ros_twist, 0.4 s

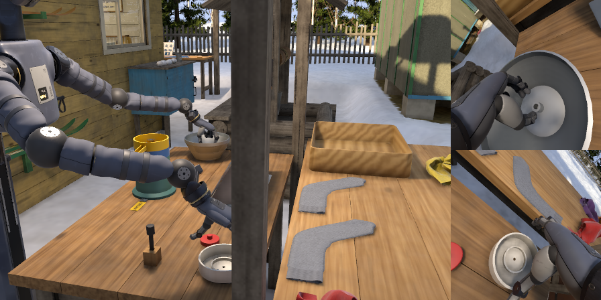R 693 -390 74, -1 0 -100, 98 -18 -1, 96, tips 16 -35 107, 21 129 108, 4 129 109, -13 130 105, -30 123 86. L 641 556 67, 0 1 -100, -98 -20 0, 39, tips 15 -20 124, 23 -74 125, 7 -74 126, -10 -40 66, -21 -39 60. Base. Camera 669 -1314 614, 3 96 -29, 100 -3 -1

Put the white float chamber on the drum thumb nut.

right_twist: {linear: {x: 0.003, y: -0.005, z: -0.002}, angular: {x: 0.00, y: 0.00, z: 0.00}}
right_gripper: {position: 0.096}
right_thumb: {thumb_x: 0.000, thumb_y: 0.000, thumb_z: 0.000}
right_index: {index_x: 0.000, index_y: 0.000, index_z: 0.000}
right_middle: {middle_x: 0.000, middle_y: 0.000, middle_z: 0.000}
right_ring: {ring_x: 0.000, ring_y: 0.000, ring_z: 0.000}
right_little: {little_x: 0.000, little_y: 0.000, little_z: 0.000}
left_twist: {linear: {x: 0.000, y: 0.000, z: 0.000}, angular: {x: 0.00, y: 0.00, z: 0.00}}
left_gripper: {position: 0.039}
left_thumb: {thumb_x: 0.000, thumb_y: 0.000, thumb_z: 0.000}
left_index: {index_x: 0.000, index_y: 0.000, index_z: 0.000}
left_middle: {middle_x: 0.000, middle_y: 0.000, middle_z: 0.000}
left_ring: {ring_x: 0.000, ring_y: 0.000, ring_z: 0.000}
left_little: {little_x: 0.000, little_y: 0.000, little_z: 0.000}
cmd_vel: {linear: {x: 0.000, y: 0.000}, angular: {z: 0.000}}
